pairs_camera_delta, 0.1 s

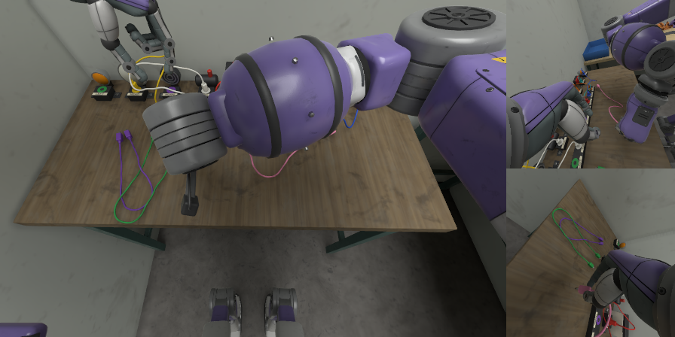R -106 -30 439, 32 7 95, -92 -21 33, 1, tips 15 36 123, 16 59 124, 7 45 62, -10 43 56. L -158 -158 334, 10 66 74, -91 37 -20, 15, tips 15 -26 124, 15 -68 125, 6 -43 74, -10 -40 66. Base. Head 0 62. Camera 483, 0 -47 -88

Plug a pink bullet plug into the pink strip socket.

R: position x=-2 y=-39 z=+30 rotation rx=+9.0 ry=-2.8 rz=-3.1 grip=-1 thumb thumb_x=+1 thumb_y=+14 thumb_z=-5 index index_x=+2 index_y=-14 index_z=-5 middle middle_x=+0 middle_y=+0 middle_z=+0 ring ring_x=+0 ring_y=+0 ring_z=+0 | L: position x=+0 y=+0 z=+0 thumb thumb_x=+0 thumb_y=+0 thumb_z=+0 index index_x=+0 index_y=+0 index_z=+0 middle middle_x=+0 middle_y=+0 middle_z=+0 ring ring_x=+0 ring_y=+0 ring_z=-1
